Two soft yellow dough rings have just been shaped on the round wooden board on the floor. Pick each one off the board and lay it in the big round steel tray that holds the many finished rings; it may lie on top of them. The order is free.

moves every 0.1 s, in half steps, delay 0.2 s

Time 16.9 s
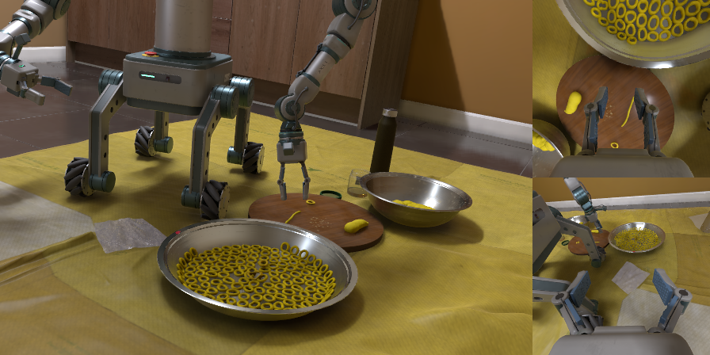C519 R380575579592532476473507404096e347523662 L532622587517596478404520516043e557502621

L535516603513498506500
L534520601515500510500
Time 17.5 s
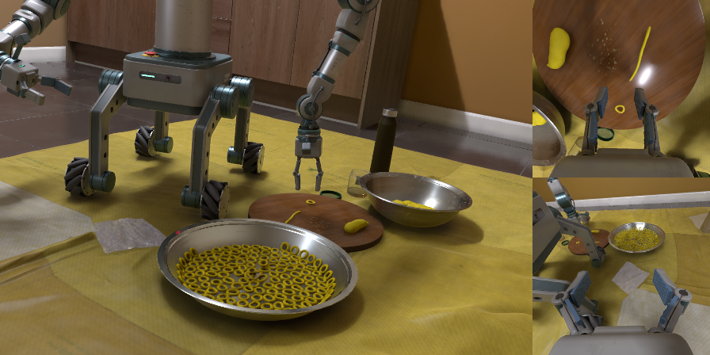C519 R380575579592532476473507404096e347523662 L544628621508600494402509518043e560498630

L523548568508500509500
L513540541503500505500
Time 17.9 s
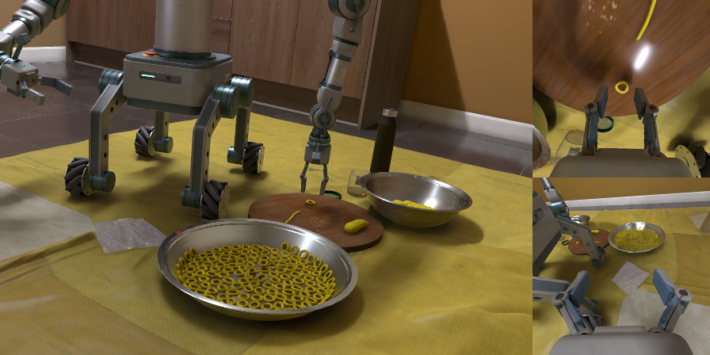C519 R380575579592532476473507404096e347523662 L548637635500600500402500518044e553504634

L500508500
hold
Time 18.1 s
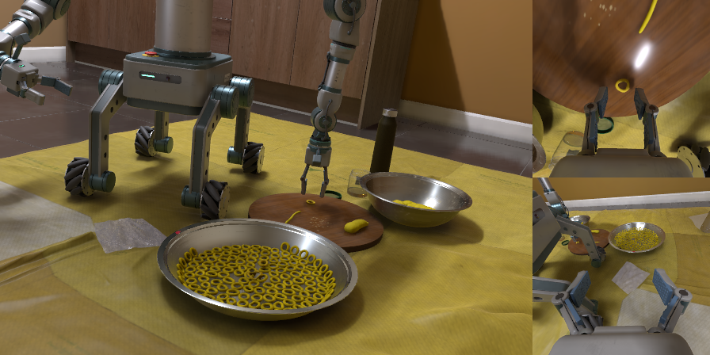C519 R380575579592532476473507404096e347523662 L548638636500600500402500518043e552505635

hold
hold
hold
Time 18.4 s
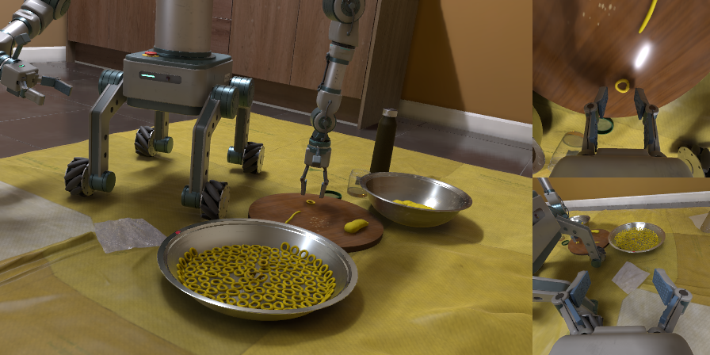C519 R380575579592532476473507404096e347523662 L549638636500600500402500518044e552505635

hold
L502506499
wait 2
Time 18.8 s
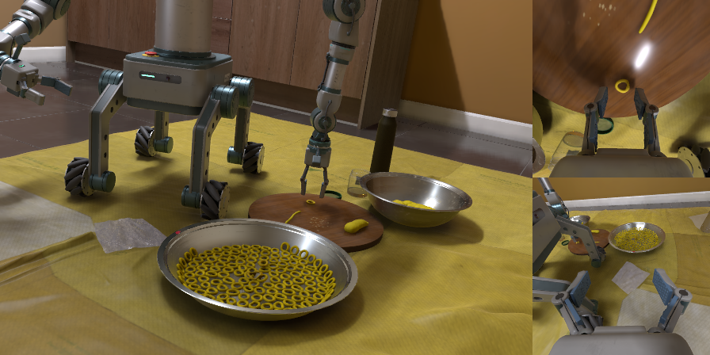C519 R380575579592532476473507404096e347523662 L549638636500600500402500518043e552505635

hold
L498512501
L497520499
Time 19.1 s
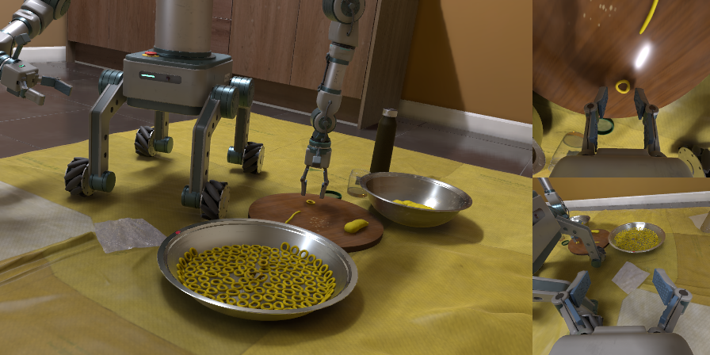C519 R380575579592532476473507404096e347523662 L549638636500600500402500518044e552506635

L497524499
L497524499
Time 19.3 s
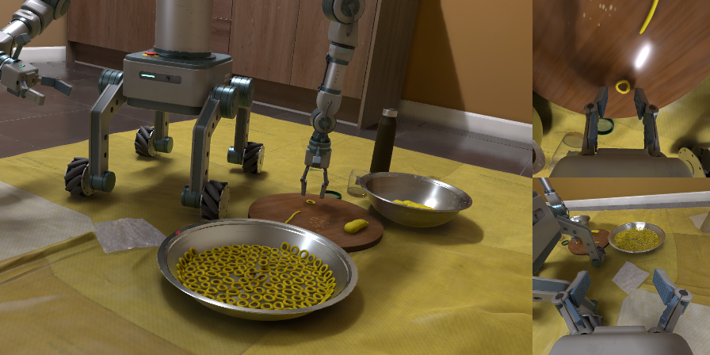C519 R380575579592532476473507404096e347523662 L548639636500600500402500518043e550507634

L500520500
L501516502
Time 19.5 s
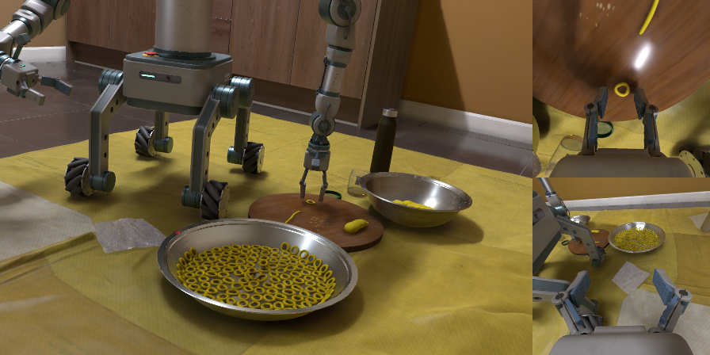C519 R380575579592532476473507404096e347523662 L548641635500600500402500518043e548509634

L500514500
L500510500500500500473
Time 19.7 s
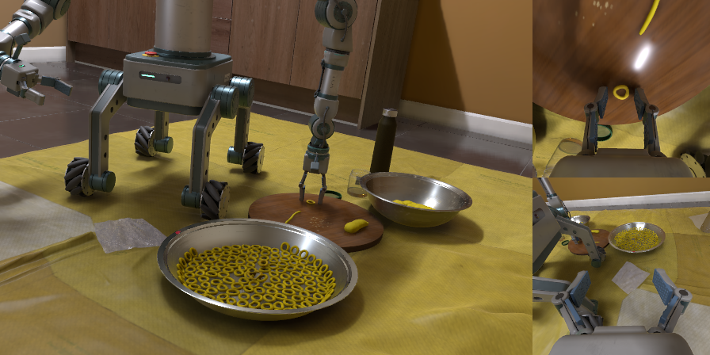C519 R380575579592532476473507404096e347523662 L548643636500600500402500519044e546511634

hold
hold
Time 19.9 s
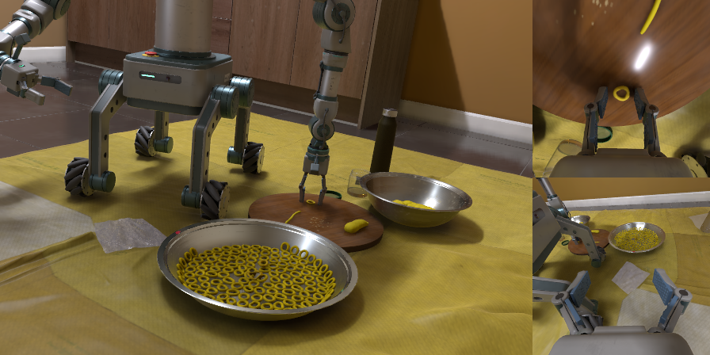C519 R380575579592532476473507404096e347523662 L548644635500600500402500519044e546511634

hold
hold
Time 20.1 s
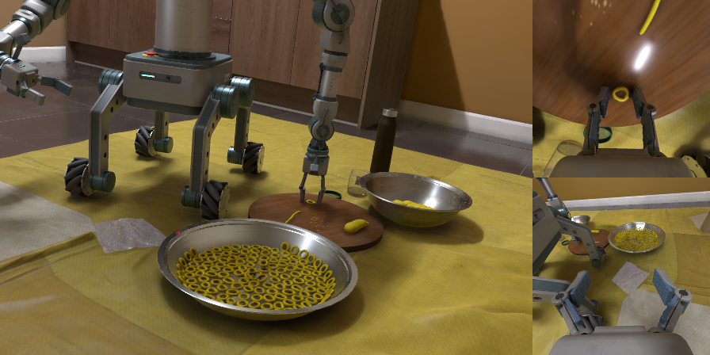C519 R380575579592532476473507404096e347523662 L548644635500600500402500519024e546511634

hold
hold
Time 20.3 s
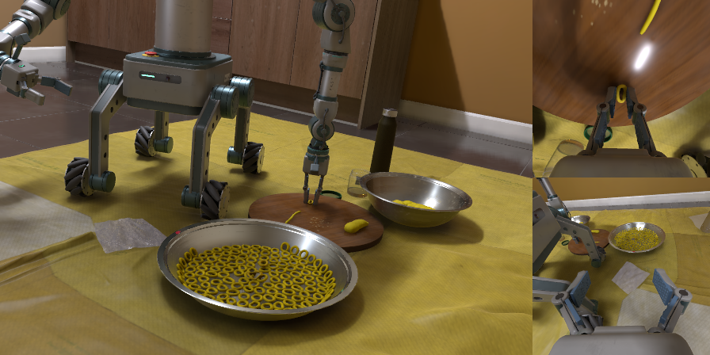C519 R380575579592532476473507404096e347523662 L548644635500600500402500519017e546511634

L500502500
L500496500
L501484502
L503474501
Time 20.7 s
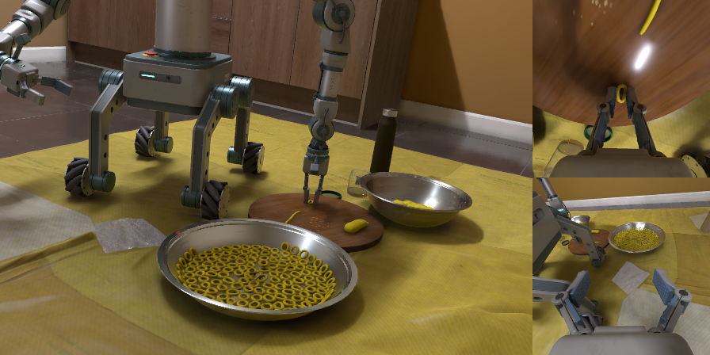C519 R380575579592532476473507404096e347523662 L548643635500600500402500519016e547510634

L502474499
L501478502
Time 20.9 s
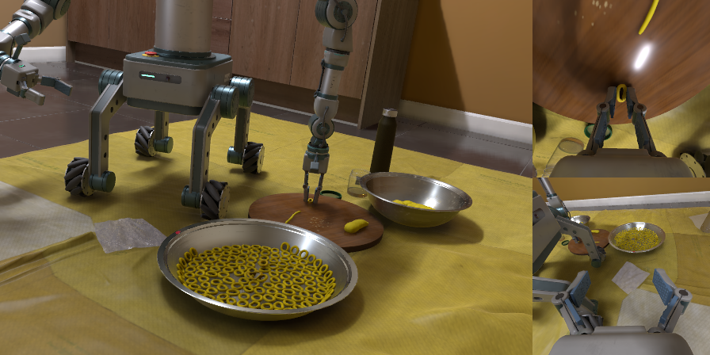C519 R380575579592532476473507404096e347523662 L548641635500600500402500519016e550507634

L501488502
hold
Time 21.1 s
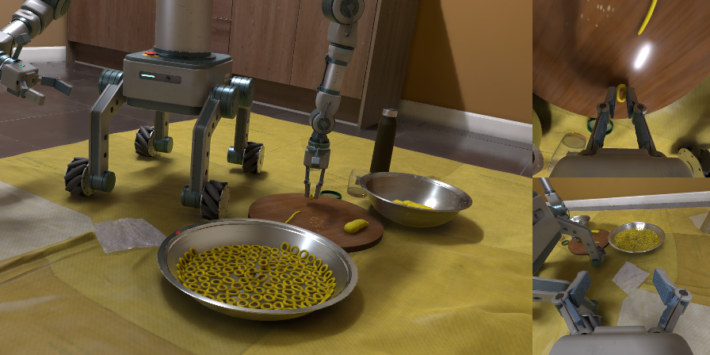C519 R380575579592532476473507404096e347523662 L548637635500600500402500519016e553504634

hold
hold
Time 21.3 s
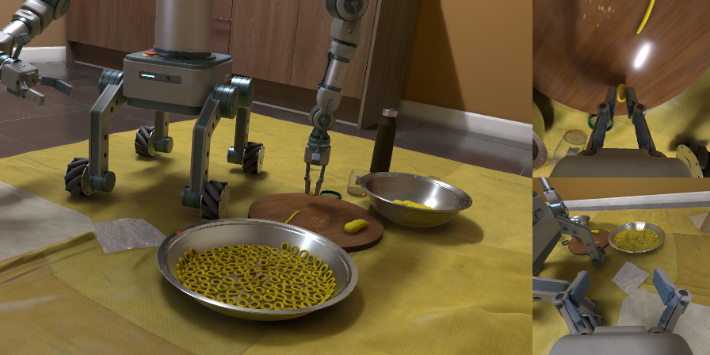C519 R380575579592532476473507404096e347523662 L548636636500600500402500519016e554504634

L496492493
L492478484497500499500e527472495
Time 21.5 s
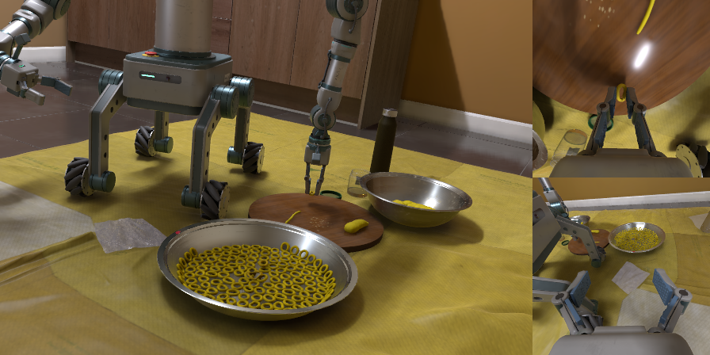C519 R380575579592532476473507404096e347523662 L548636636500600500402500519016e554504634

L485466460494500494500e531466497
L473464432488500488500e527470491
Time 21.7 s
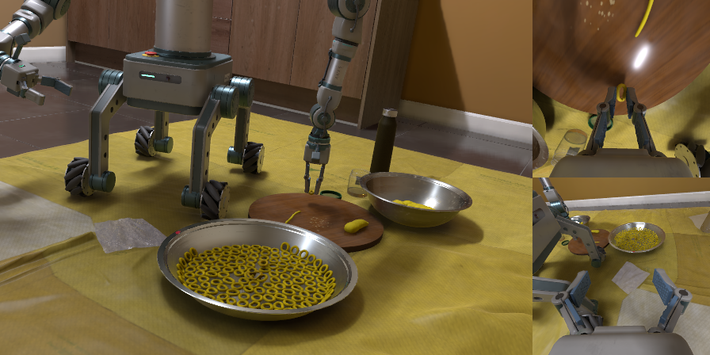C519 R380575579592532476473507404096e347523662 L547633634501600500402501519016e556501634

L462468415486500488500e517484485
L457474407484500489500e507496481
